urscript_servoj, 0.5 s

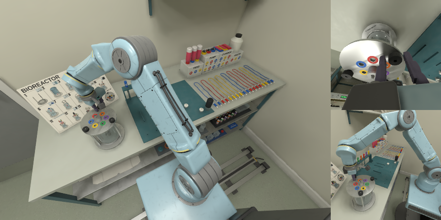R joints -13 40 27 88 -38 67 -13, 550 274 191, 0 0 -100, 64 -77 0, 36. Torso joints 528. Base. Camera 8 151 710, 56 -28 -78, -45 -90 0
servoj([-0.2192, 0.6932, 0.4650, 1.5383, -0.6690, 1.1726, -0.2269])
rq_move(127)
set_torso([0.528])
set_base([0.000, 0.000, 0.0000])

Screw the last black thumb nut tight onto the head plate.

servoj([-0.0619, 0.7201, 0.6792, 1.5877, -0.8368, 1.2028, -1.2235])
